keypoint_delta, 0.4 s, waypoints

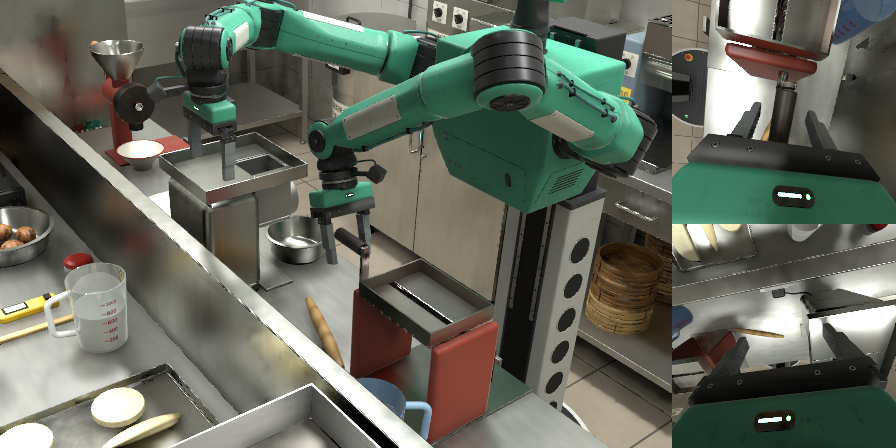R -207 604 1335, 0 100 0, -59 0 81, 110. L 43 743 1259, 16 94 -32, -80 -7 -59, 66. Camera 967, 1 48 88, 100 -3 0

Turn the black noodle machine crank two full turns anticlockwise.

R500500500499501501499500501 L500500500540503529459496470
